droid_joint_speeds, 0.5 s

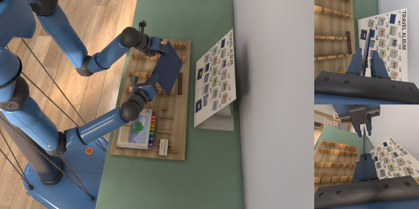R joints -19 3 112 61 -57 94, 507 100 292, 40 91 -15, 80 -26 54, 3. L joints -11 12 131 -30 -105 -105, 540 236 309, 59 38 -71, 81 -26 53, 24. Torso joints 723. Base. Camera 545 -805 1399, -2 57 -82, 100 4 0

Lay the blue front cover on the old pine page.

[0.19, -0.11, 0.13, 0.12, -0.17, -0.06, 1.00, 0.15, 0.06, 0.12, 0.08, -0.12, -0.17, 0.74, 0.000, 0.000, 0.000, 0.000]
